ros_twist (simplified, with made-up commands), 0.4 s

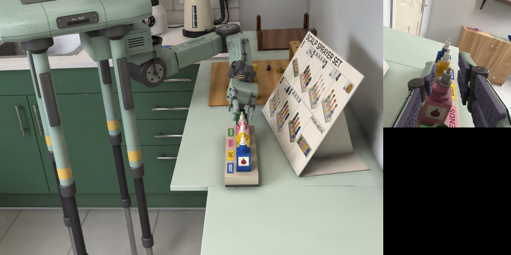R 335 -507 1025, -48 -87 -9, -86 44 27, 30. Base. Camera -245 -1577 1585, 33 83 -44, 91 -40 -7

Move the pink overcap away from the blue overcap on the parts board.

twist: {linear: {x: 0.024, y: 0.048, z: 0.053}, angular: {x: 0.09, y: -0.06, z: 0.00}}
gripper: {position: 0.030}
cmd_vel: {linear: {x: 0.000, y: 0.000}, angular: {z: 0.000}}
